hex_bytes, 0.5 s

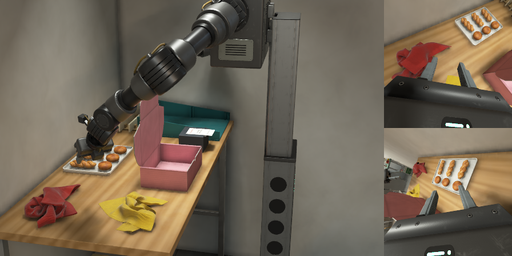R -246 626 2161, -55 59 -59, -36 47 80, 50. L -348 652 1588, -38 70 60, 85 0 53, 50. Base. Camera 828, 0 33 95, 100 0 0

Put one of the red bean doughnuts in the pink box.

6DE85D7A360474E4208B68008008008008008008BE800800800
